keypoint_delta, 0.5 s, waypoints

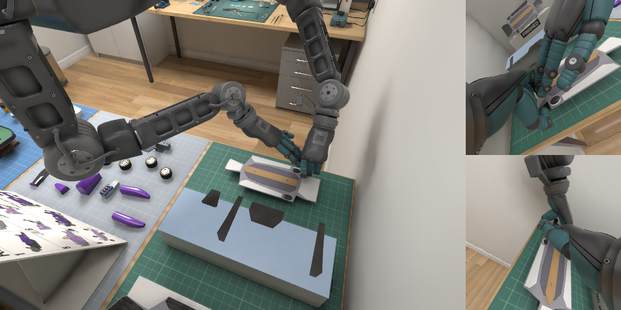R 93 551 508, 6 100 4, 93 -4 -37, 25, tips 58 103 73, 27 140 101, 4 147 108, -18 144 99. L 199 578 461, -1 100 -4, 38 4 92, 16, tips 17 -25 106, 17 -69 108, 6 -44 74, -10 -40 66. Base. Camera 1470, -2 74 67, 100 2 0

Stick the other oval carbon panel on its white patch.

R500500500524499491477501510t475476521i502473519m502393457r508393463 L500500500502500504498500496t500500500i500500501m500500499r500500499 B500500500
